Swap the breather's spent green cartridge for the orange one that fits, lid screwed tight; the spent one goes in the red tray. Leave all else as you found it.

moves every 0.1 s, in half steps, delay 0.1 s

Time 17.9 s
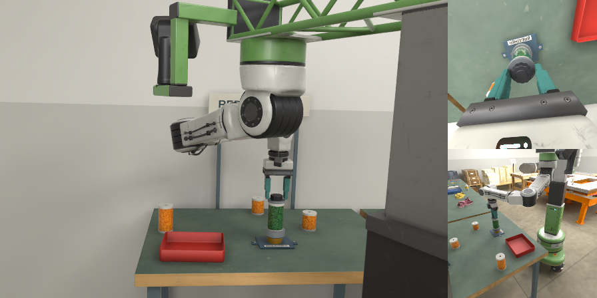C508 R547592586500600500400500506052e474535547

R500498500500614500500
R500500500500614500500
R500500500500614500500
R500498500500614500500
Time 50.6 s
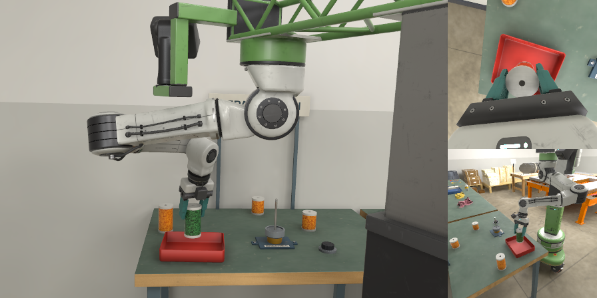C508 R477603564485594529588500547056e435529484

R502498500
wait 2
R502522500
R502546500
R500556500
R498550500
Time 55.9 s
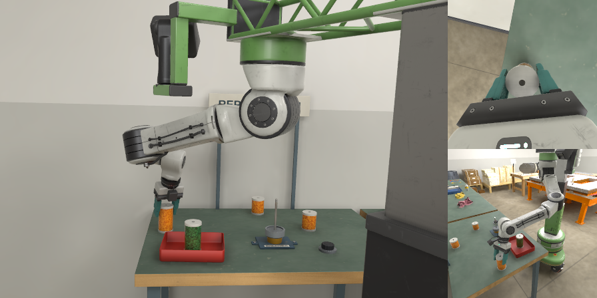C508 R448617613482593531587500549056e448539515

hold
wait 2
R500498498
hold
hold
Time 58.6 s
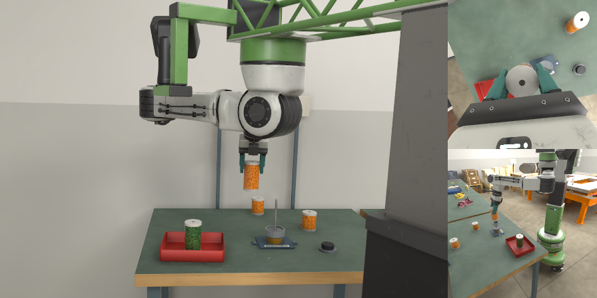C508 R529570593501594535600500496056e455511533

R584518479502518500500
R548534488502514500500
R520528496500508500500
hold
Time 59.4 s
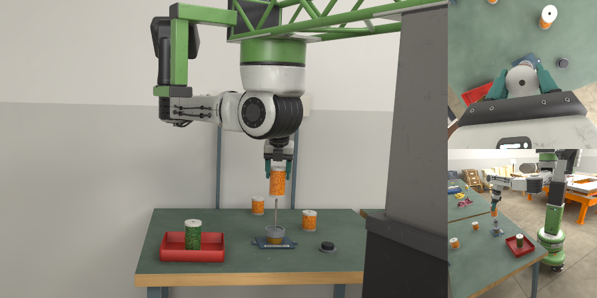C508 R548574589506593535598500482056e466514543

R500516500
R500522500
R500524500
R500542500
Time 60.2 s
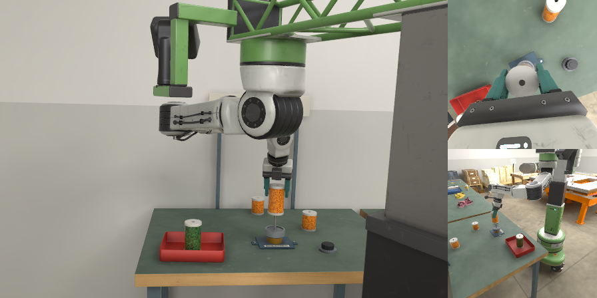C508 R548592589506593535598500482056e466523543

R500564500e504534496
R500544498e504522498
R500526498500500500522
hold
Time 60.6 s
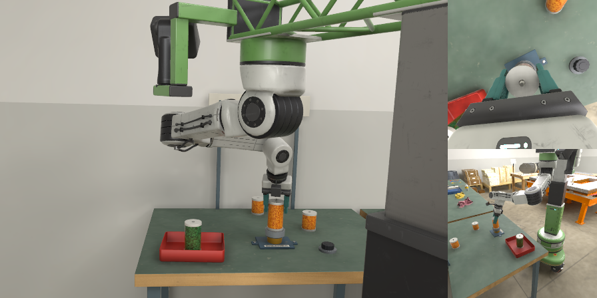C508 R548604589506593535598500482056e467531542

hold
hold
hold
hold
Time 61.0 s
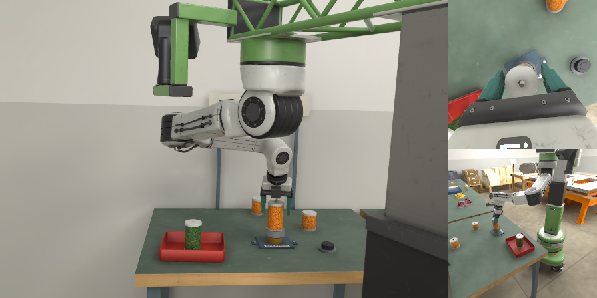C508 R548605589506593535598500482078e467532542

hold
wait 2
R500484500500500500488
R500468500
R500454500
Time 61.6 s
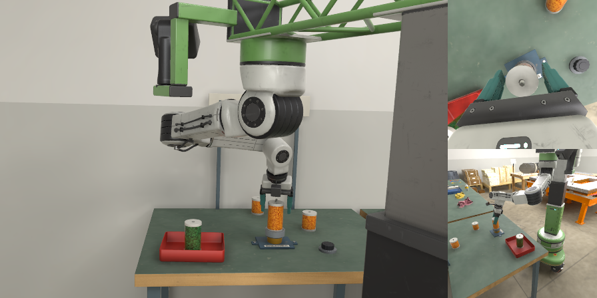C508 R548603589506593535598500482078e467531542

R504446498500494498500
R516434494492464488500
R534430488484430478500
R556446482480414474500e550510534
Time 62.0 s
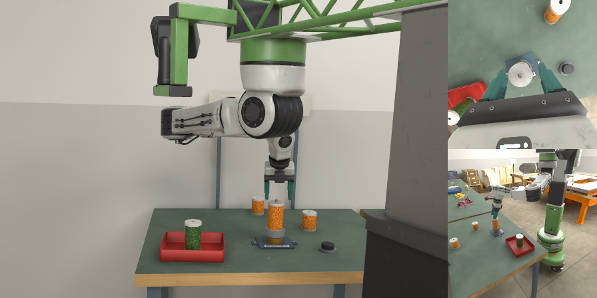C508 R550590588506594533600494500066e467526543

R574472477480410476500e568520543
R578510475480408478500
R572542475482408482500
R568562477482408484500
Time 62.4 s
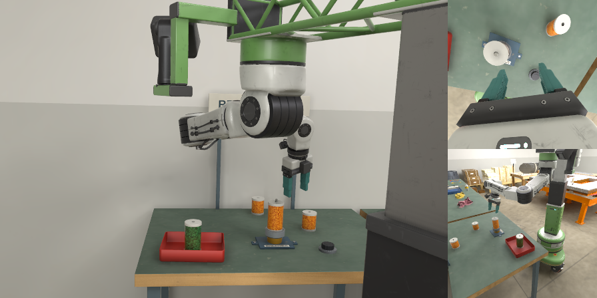C508 R565587583504597522576483563066e480532551

R568570477484408486500
R568574477484406488500e574572503
R566574477484406490500e574568497
R564574479484406494500e574566491
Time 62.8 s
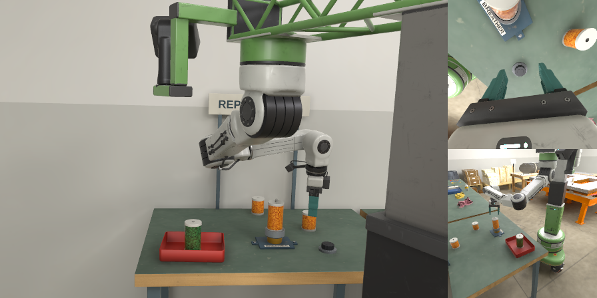C508 R579603579502599512517488598066e496548553

R560574480486408496500e570564483
R542572484488416498500e552558478
R522562490490432500500e532546478
R508538496494460500500
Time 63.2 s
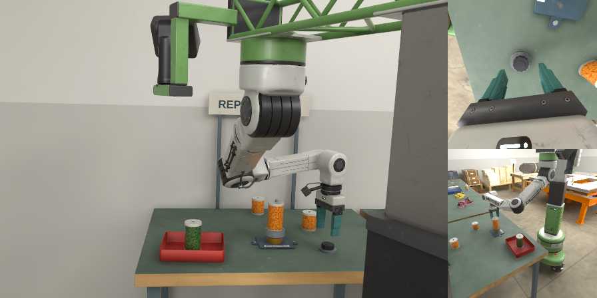C508 R590618575500600501454499589066e510561550

hold
hold
hold
R500516500
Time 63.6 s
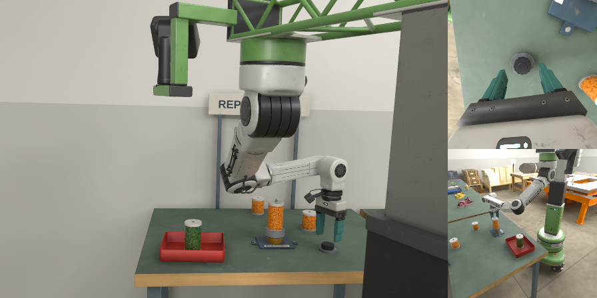C508 R591621575500600500444500583066e512565548

R500536500
R500542498
R500536498
R500520500
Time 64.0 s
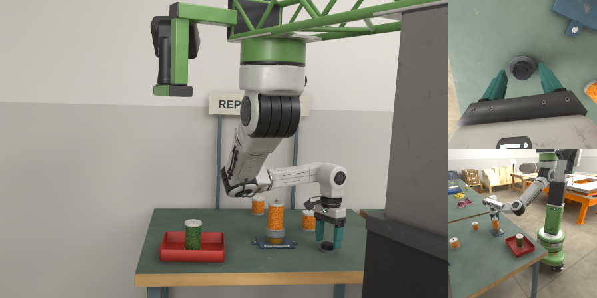C508 R591628574500600500445500583066e513567547

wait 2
R500500500500500500460
R500500500500500500460
R500498500500500500460
hold
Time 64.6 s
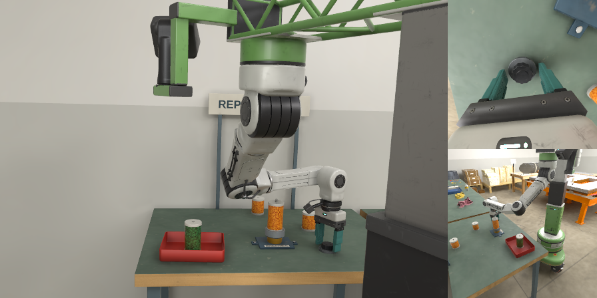C508 R591630575500600500445500583066e513568546

R500498500500500500460
R500500498500500500460
R500500498500500500460
hold
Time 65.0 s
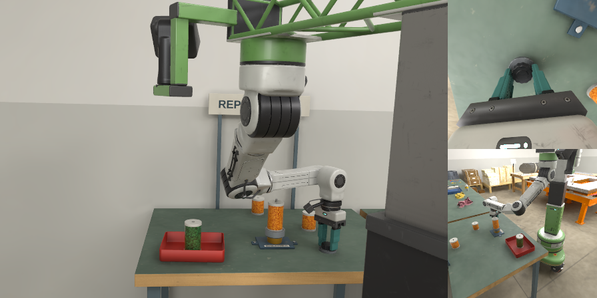C508 R591630575500600500445500583040e513568546

R500500500
R500502500
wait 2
R500478500
R498454500500492500500
R490434504500460500500e488484510
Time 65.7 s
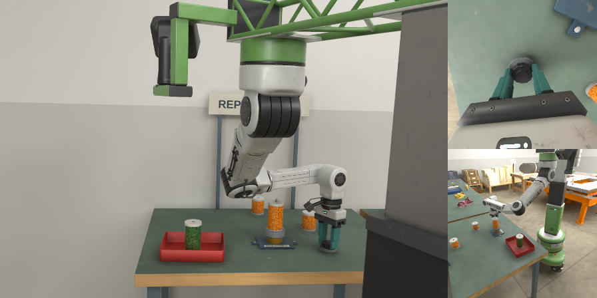C508 R591627574500600500444500583040e513568546

R480428506500426500500e484492504
R466428510500408500500e476500496
R454432512500404500500e464482504
R446434516500404500500e448446522
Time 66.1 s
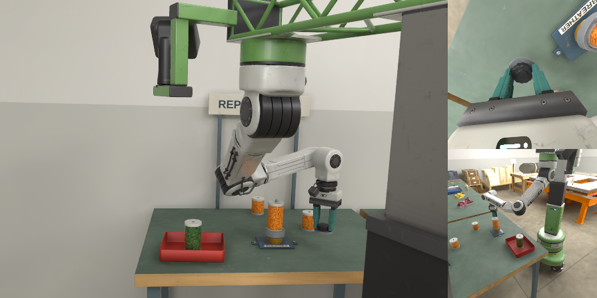C508 R585612576500600500409500542040e509566547

R446436516500404500500e442428528
R446436514498404500500e444428522
R446436514498402500500e446426518
R446434514500402500500e448434510
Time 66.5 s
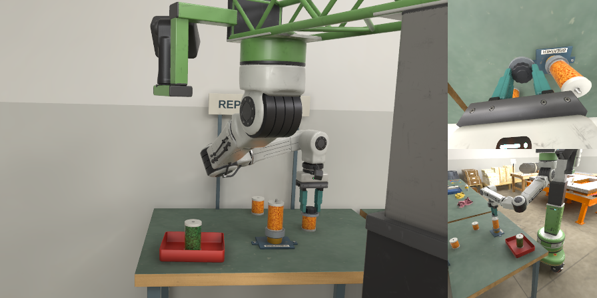C508 R573599579500600500404500473040e498553551

R446436514500404500500e450440504
R444442516500404500500e450434502
R438450518500402500500e448452492
R432462519500402500500e454482482
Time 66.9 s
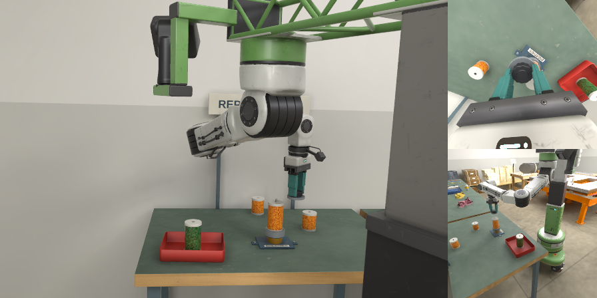C508 R561586582500600500445500416040e486539552

R432480519498404500500e456506474
R446506514500410500500e468520474
R464528510500420500500e482530478
R484530504500452500500
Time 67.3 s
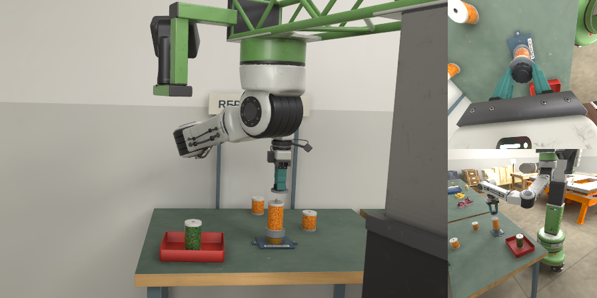C508 R549584586500600500511500401040e477539548

R496522500
R500510500
R500502500500500500500
hold
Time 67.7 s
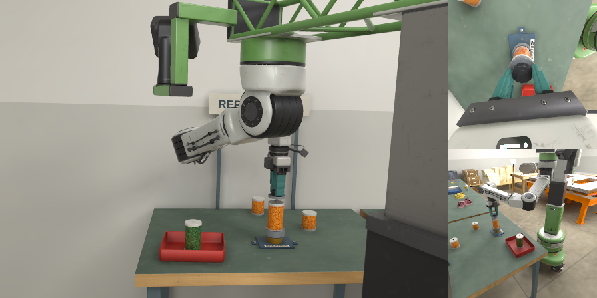C508 R547588586500600500525500403040e476543545

hold
R500502500
R500506500
R500510500
R502508500
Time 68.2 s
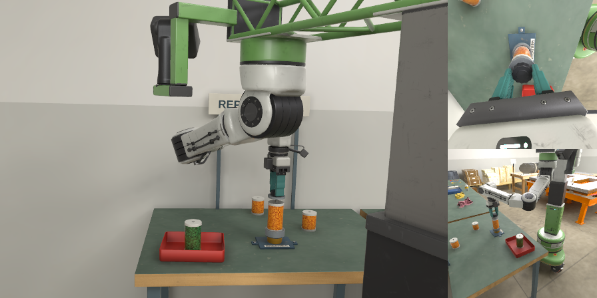C508 R547589586500600500525500403040e476543545

R502506500
R500504500
hold
R500500500
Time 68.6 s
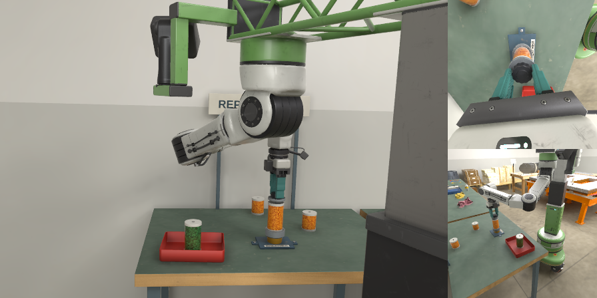C508 R547590586500600500525500403040e477544545

hold
hold
R500500500500532500500
R500502500500566500500e494482504
R500502500500592500500
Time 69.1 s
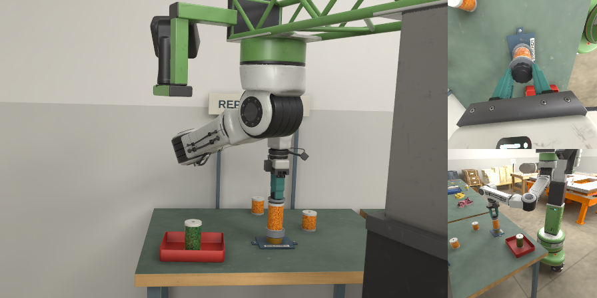C508 R547591586500600500509500400040e477544545

R500502500500608500500e494474506
R500500500500616500500
R500500500502618500500e496474506
R500500500500620500500
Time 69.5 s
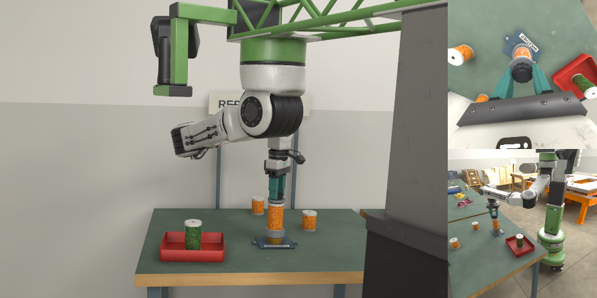C508 R547591586500600500435500424040e475539546

R500500500500620500500e496472506
R500500500500618500500
R500500500500618500500
R500500500500620500500e498480504
